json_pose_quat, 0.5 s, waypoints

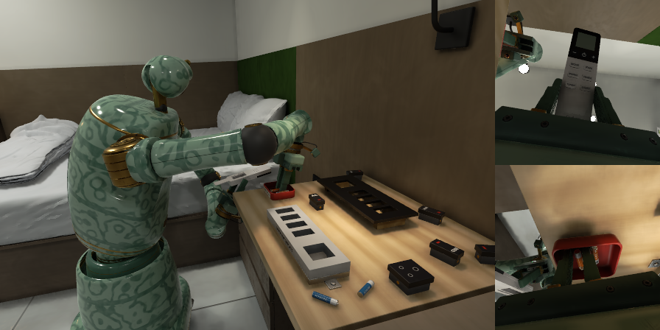R 574 -67 358, -26 -6 -96, 29 -96 -2, 17. L 450 82 335, 53 17 83, -30 95 0, 51. Base. Camera 421 -906 718, 5 95 -31, 100 -7 -5
{"right": {"position": [0.574, -0.067, 0.358], "rotation": [0.009, 0.980, 0.146, -0.133], "gripper": 0.017}, "left": {"position": [0.450, 0.082, 0.335], "rotation": [0.946, -0.045, 0.286, 0.143], "gripper": 0.051}, "base": [0.000, 0.000, 0.000]}

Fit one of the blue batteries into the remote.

{"right": {"position": [0.575, -0.132, 0.404], "rotation": [-0.009, 0.987, 0.088, -0.130], "gripper": 0.025}, "left": {"rotation": [0.947, -0.044, 0.285, 0.143], "gripper": 0.041}}
